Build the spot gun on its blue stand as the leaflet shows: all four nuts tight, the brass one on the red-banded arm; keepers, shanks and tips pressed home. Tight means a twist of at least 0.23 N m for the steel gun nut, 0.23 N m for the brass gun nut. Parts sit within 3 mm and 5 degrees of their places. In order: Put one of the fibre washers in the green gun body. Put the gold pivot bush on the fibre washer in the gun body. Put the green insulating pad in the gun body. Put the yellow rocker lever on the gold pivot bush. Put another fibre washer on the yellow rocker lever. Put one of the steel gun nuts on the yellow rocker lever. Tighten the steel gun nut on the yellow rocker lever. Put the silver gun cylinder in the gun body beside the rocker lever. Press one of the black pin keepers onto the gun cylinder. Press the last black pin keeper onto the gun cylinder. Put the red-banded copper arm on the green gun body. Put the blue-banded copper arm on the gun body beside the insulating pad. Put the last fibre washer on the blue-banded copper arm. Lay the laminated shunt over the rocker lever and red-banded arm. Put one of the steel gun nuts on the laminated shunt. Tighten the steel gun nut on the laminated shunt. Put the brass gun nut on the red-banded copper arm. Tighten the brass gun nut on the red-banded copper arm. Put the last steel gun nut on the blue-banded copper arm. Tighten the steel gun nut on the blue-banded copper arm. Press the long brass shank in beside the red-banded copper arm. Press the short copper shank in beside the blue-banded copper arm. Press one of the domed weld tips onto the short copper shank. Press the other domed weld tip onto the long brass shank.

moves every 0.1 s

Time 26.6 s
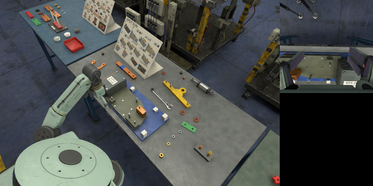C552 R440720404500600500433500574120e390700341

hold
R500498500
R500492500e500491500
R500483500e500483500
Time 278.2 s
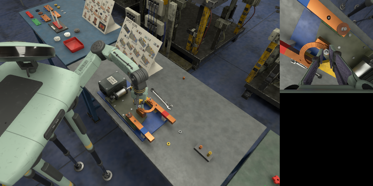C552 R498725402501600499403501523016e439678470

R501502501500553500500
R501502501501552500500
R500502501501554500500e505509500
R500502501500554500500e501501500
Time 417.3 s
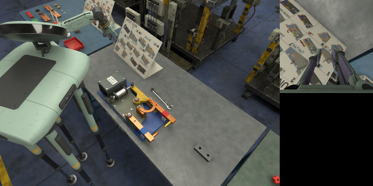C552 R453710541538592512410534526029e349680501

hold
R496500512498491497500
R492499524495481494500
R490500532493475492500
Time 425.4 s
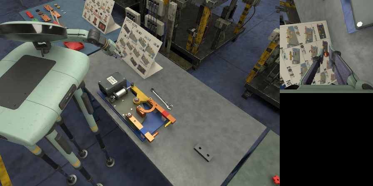C552 R466709492558579522425562476014e341675492

R530497446510512502500e551495535
R529498446510511502500e563493534
R529499444511511503500e578495535
R529500444511511503500e592499531
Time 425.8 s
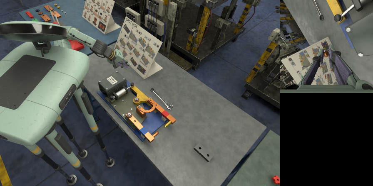C552 R479709468558577525420560499014e368673507

R528502446510511502500e598500518
R527503446510511502500e603501505
R528503444511511503500e605498491
R528504444511510503500e596491476
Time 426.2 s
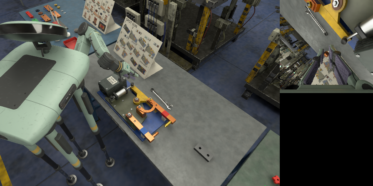C552 R491710445559576528419555521014e412672511

R527505444511510503500e583486464
R525506445511511504500e574489458
R525507444511511504500e569494452
R526507445511511504500e558493448
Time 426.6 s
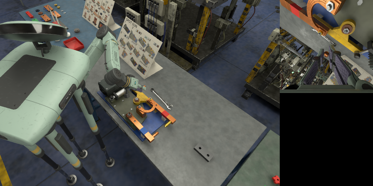C552 R501712424559574532420547539014e445667493

R526508444512511505500e556502444
R525508444512511505500e550505442
R525510444512512506500e540502440
R524510444512512506500e530498440
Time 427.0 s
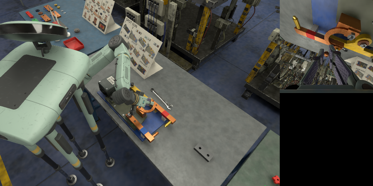C552 R514716397558573537425528560014e467667468

R524510444512512506500e525501439
R523511446512512507500e520505441
R522512450511511507500e516508444
R519512456510510506500
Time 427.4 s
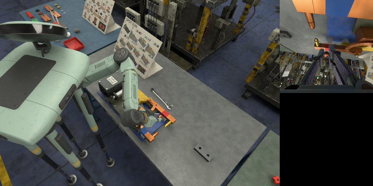C552 R522721377556571541433511573014e476669441

R514513466507508504500
R511515476505506503500
R507513486503504502500
hold
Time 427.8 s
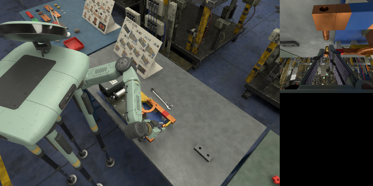C552 R527726365557570543439500579014e479673428

hold
hold
hold
R501501500
R501504501
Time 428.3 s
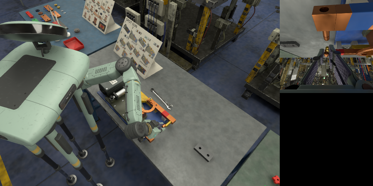C552 R527726366557571543439501580014e479674428

R501506501500500501500
R501506501
R500505501
R500506502
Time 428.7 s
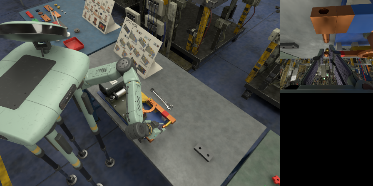C552 R528729366556571543439500580014e480675429

R500506502e500500500
R501506501e500499499
R501505501
R500506501
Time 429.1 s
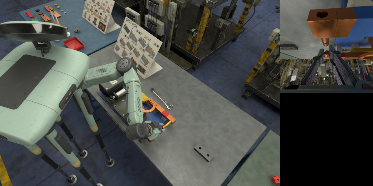C552 R528731366556571543439500580014e480675429

R500506502
R500505501
R501505501
R501505501
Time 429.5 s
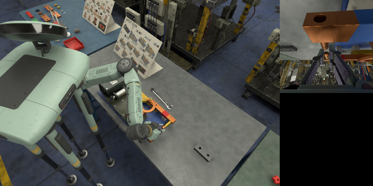C552 R528734367556571543439500580014e481677429

R501503502
R502502502500499501500
R504501503500495501500
R506501503500493501500
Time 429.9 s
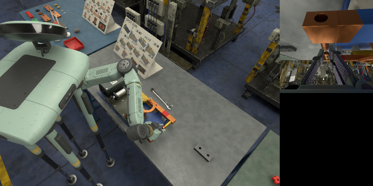C552 R528734367555571543438500579014e481677429

R507502504500494500500
R507502506500496500500
R507502507
hold
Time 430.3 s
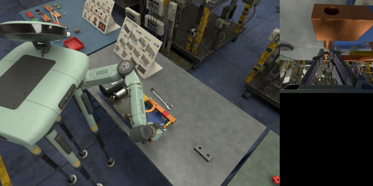C552 R530734368552572547433500574014e481678427

hold
R501501501
R499500499
hold
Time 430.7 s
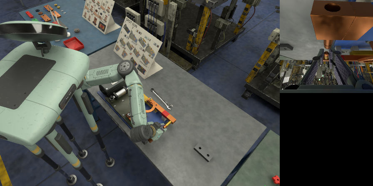C552 R530734368552571547433500574014e481679427

R499500499
hold
hold
R500500500500499500514
hold
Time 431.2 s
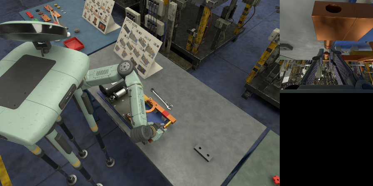C552 R530734368551571548432500573018e481679427

R501500501500500500500
R501499501
R500493500e497493500
R500487500
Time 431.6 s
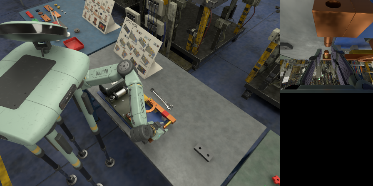C552 R530732368552571548432500574028e481678427

R500483500
R500483500
R500489500
hold
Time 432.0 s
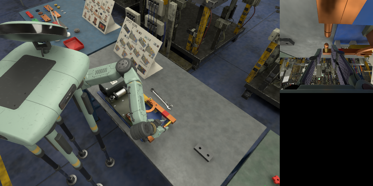C552 R530727368551571548432500574029e480675427

R500500500
hold
R500499500500501500540
R502493502501503503540
R505487504502506507540
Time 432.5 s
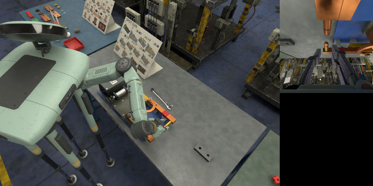C552 R531725369551572547435497576036e480674428

R506489505502512514540
R506495506503518519540e499497514
R506499506503521520540e499499515
R505499505502522519540e500502514
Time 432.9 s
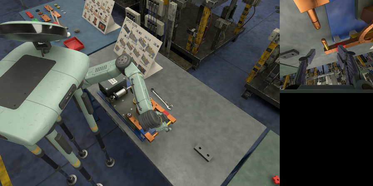C552 R533722371541583537461479590071e479673433

R505500505501523519538e501505514
R506500506501523518500e502506513
R506501506500524517500e503508511
R506501505499525517500e502509511
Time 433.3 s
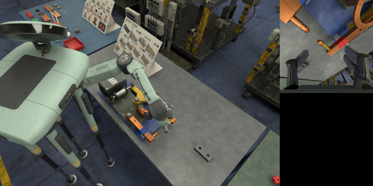C552 R536722373530592527496473596102e480676439

R505501505498525516500e502509509
R505501506497525515500e503510509
R505502506496526514500e503511509
R505503505495526513500e504513506
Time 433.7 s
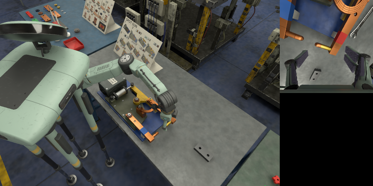C552 R538723376514598512543483589104e481680442

R505503505494526512500e503512506
R505504505494526511500
R505507504495520508500
R504510503496513505500
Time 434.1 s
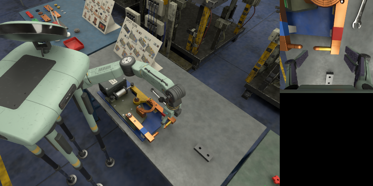C552 R540725378501600501571498570104e482685444

R502507502498507502500
R501503501
R500500500500500500500
hold
R500501500
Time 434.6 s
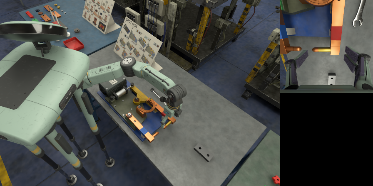C552 R540727378500600500574500568104e483687445

R501509498
R501518497
R500520497
R500517499
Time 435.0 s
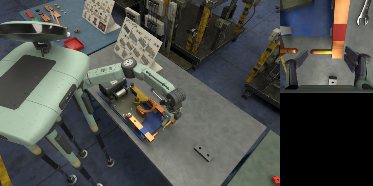C552 R541734377500600500574500568104e484691445

R500509500
Re499498502
hold
hold
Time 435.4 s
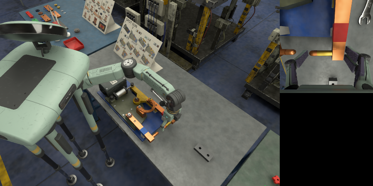C552 R541735377500600500574500568104e483691445

R500500500500500500474
hold
hold
hold
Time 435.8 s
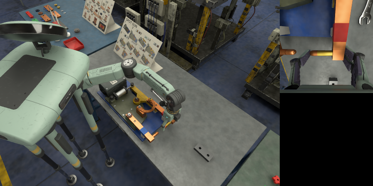C552 R541735377500600500574500568092e483691445

R500500501
hold
hold
hold
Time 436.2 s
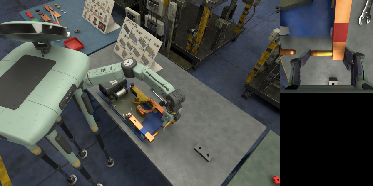C552 R541735377500600500574500567091e483691445

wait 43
R498500499
R497500498
R495500496
R494500495
R494500496500499501500
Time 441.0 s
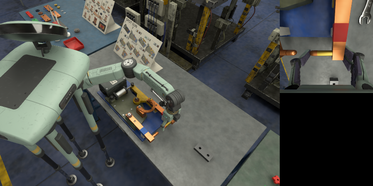C552 R540735377501600500575500567091e483691446

R496500497
R498500499
R499500500
R500500500
hold
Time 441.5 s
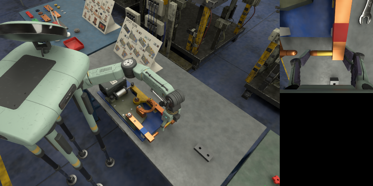C552 R540735377500600500575500566091e483691446

hold
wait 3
R500500500500498501514
R500500500500498501513
hold
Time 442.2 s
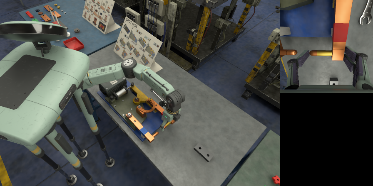C552 R540735377500600500574500567103e484691445

hold
R499499500
R498490498
R494481495
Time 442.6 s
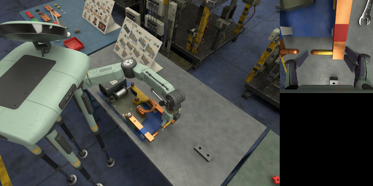C552 R539732376499600500574500568104e483691445

R483479487500501500500
R473485480
R466491474500501500500e499492495
R464497473500501500500e499493495
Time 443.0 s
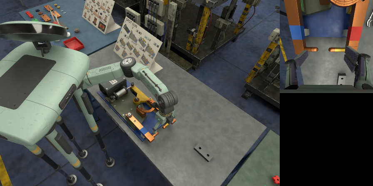C552 R527727367500600500575500567104e483687443

R466500474e500498494
R471503478500501501500e501500492
R479510484
R487516490
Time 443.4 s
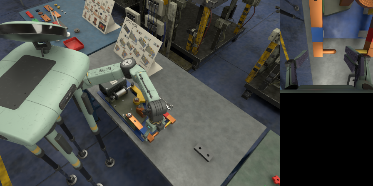C552 R517728359500600500575500566104e483686441

R496517497499501500500
R502513501
R502508502
hold
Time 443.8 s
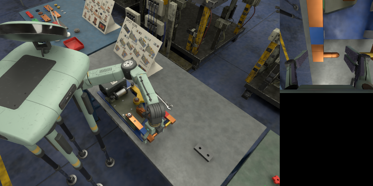C552 R516734359500600500576500565104e484690442

R500500500
hold
R500500500500500500460
R500500500500500500460
R500500500500500500460
